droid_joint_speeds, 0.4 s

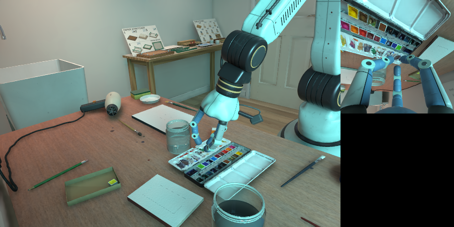R joints 13 -8 128 -17 32 3, 375 -138 83, 21 -27 -94, 98 0 22, 18, tips 0 -17 146, 15 8 147, -15 9 147. Torso joints 61. Base. Camera 784 232 409, -57 -72 -39, -76 65 -7

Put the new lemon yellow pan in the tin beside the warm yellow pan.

[0.29, 0.12, -0.14, 0.80, -0.40, -1.46, 0.87, 0.000, 0.000, 0.000, 0.000, 0.000, 0.000, 0.000, 0.000, 0.000, 0.000, 0.000, 0.000, 0.000]
